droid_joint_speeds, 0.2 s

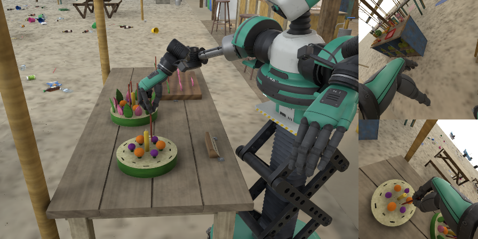R joints 62 49 -50 122 43 -94 59, 497 -162 165, 1 -1 -100, 100 -7 1, 0, tips 15 39 124, 24 49 125, 6 51 125, -10 40 63, -22 39 58. L joints 83 113 -51 136 86 -79 47, 349 401 281, -1 0 -100, -94 -34 0, 96, tips 15 12 123, 21 -106 124, 4 -106 125, -13 -107 122, -28 -104 102. Torso joints 258. Base. Camera 789 763 612, -35 -82 -45, -92 40 0

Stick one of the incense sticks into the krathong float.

[-0.02, 0.00, -0.01, -0.01, -0.02, 0.02, 0.00, 1.00, 0.000, 0.000, 0.000, 0.000, 0.000, 0.000, 0.000, 0.000, 0.000, 0.000, 0.000, 0.000, 0.000, 0.000, 0.000, 0.00, 0.00, 0.00, 0.00, 0.00, 0.00, 0.00, 0.00, 0.000, 0.000, 0.000, 0.000, 0.000, 0.000, 0.000, 0.000, 0.000, 0.000, 0.000, 0.000, 0.000, 0.000, 0.000, 0.000, 0.000, 0.000, 0.00]
